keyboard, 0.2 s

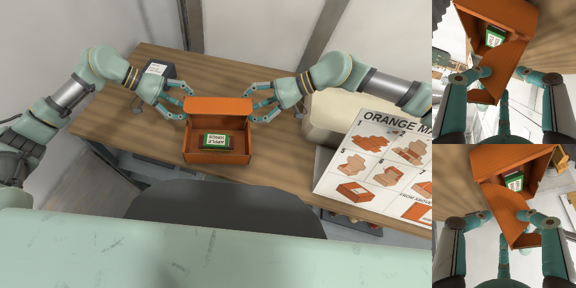R 110 463 398, -77 64 5, -53 -58 -62, 50, tips 0 -33 146, 29 17 146, -29 16 147. L -98 464 406, 77 64 -2, -47 59 66, 51, tips 0 33 147, 28 -17 147, -29 -17 146. Base. Head 5 60. Camera 1478, 0 87 50, 100 0 0

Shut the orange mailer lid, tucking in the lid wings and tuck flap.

R> a1 f4 s10 i6 middle -1 0 -1 L> a1 f4 s10 i6 x1
